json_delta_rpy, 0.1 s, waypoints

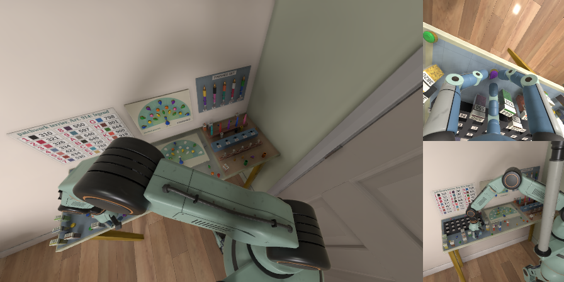R 305 498 828, 0 0 -100, 10 100 0, 21, tips 0 -20 146, 15 9 145, -16 9 145. Base. Camera 38 180 1532, 54 -25 -81, -42 -91 0

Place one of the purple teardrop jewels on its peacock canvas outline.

{"arm": {"position": {"x": 0.2, "y": 0.4, "z": -12.6}, "rotation": {"roll": 0.1, "pitch": -0.1, "yaw": 0.0}, "grip": 0.17, "thumb": {"thumb_x": 0.0, "thumb_y": 0.0, "thumb_z": 1.0}, "index": {"index_x": 2.3, "index_y": 1.2, "index_z": 1.1}, "middle": {"middle_x": -2.2, "middle_y": 1.1, "middle_z": 1.0}}, "base": {"forward": -0.2, "left": 0.0, "turn_left": 0.0}}
